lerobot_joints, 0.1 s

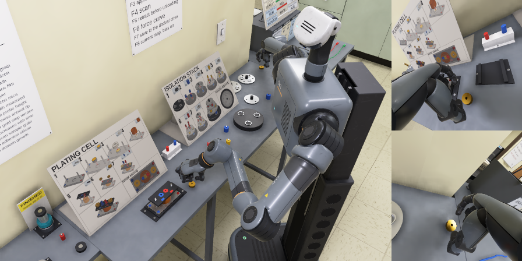R joints -41 51 47 49 69 -38 -1, -41 -883 35, 0 0 -100, 25 -97 0, 24, tips 17 19 108, 26 74 109, 6 44 75, -13 40 67. L joints 41 40 -83 118 7 -76 87, 448 -9 48, 0 -1 -100, -99 16 0, 20, tips 17 -21 107, 26 -72 108, 6 -44 74, -13 -40 66. Torso joints 755. Base. Camera 505 948 1167, -6 -74 -67, -100 8 0
{"right_j1.pos": -41.0, "right_j2.pos": 50.8, "right_j3.pos": 46.8, "right_j4.pos": 49.4, "right_j5.pos": 68.9, "right_j6.pos": -38.1, "right_j7.pos": -0.8, "right_grip.pos": 25, "right_thumb_x.pos": 17.3, "right_thumb_y.pos": 18.9, "right_thumb_z.pos": 107.8, "right_index_x.pos": 26.4, "right_index_y.pos": 73.9, "right_index_z.pos": 109.3, "right_middle_x.pos": 5.6, "right_middle_y.pos": 43.9, "right_middle_z.pos": 74.8, "right_ring_x.pos": -13.1, "right_ring_y.pos": 40.3, "right_ring_z.pos": 67.0, "left_j1.pos": 41.4, "left_j2.pos": 40.0, "left_j3.pos": -83.1, "left_j4.pos": 117.6, "left_j5.pos": 7.0, "left_j6.pos": -75.9, "left_j7.pos": 87.5, "left_grip.pos": 21, "left_thumb_x.pos": 17.5, "left_thumb_y.pos": -21.1, "left_thumb_z.pos": 107.4, "left_index_x.pos": 26.3, "left_index_y.pos": -72.2, "left_index_z.pos": 108.4, "left_middle_x.pos": 5.6, "left_middle_y.pos": -43.7, "left_middle_z.pos": 73.5, "left_ring_x.pos": -13.1, "left_ring_y.pos": -40.2, "left_ring_z.pos": 65.7, "t1.pos": 754.8, "forward.pos": 0.0, "left.pos": 0.0, "turn_left.pos": 0.0}

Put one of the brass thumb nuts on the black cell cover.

{"right_j1.pos": -41.0, "right_j2.pos": 50.8, "right_j3.pos": 46.8, "right_j4.pos": 49.4, "right_j5.pos": 68.8, "right_j6.pos": -38.1, "right_j7.pos": -0.8, "right_grip.pos": 24, "right_thumb_x.pos": 17.4, "right_thumb_y.pos": 18.7, "right_thumb_z.pos": 108.0, "right_index_x.pos": 26.4, "right_index_y.pos": 74.0, "right_index_z.pos": 109.4, "right_middle_x.pos": 5.6, "right_middle_y.pos": 43.8, "right_middle_z.pos": 74.1, "right_ring_x.pos": -13.2, "right_ring_y.pos": 40.3, "right_ring_z.pos": 66.4, "left_j1.pos": 40.2, "left_j2.pos": 38.8, "left_j3.pos": -83.7, "left_j4.pos": 116.3, "left_j5.pos": 5.3, "left_j6.pos": -76.5, "left_j7.pos": 89.1, "left_grip.pos": 24, "left_thumb_x.pos": 17.5, "left_thumb_y.pos": -18.6, "left_thumb_z.pos": 108.0, "left_index_x.pos": 26.5, "left_index_y.pos": -73.4, "left_index_z.pos": 108.7, "left_middle_x.pos": 5.6, "left_middle_y.pos": -43.8, "left_middle_z.pos": 73.8, "left_ring_x.pos": -13.1, "left_ring_y.pos": -40.1, "left_ring_z.pos": 67.0, "t1.pos": 754.8, "forward.pos": 0.0, "left.pos": 0.0, "turn_left.pos": 0.0}
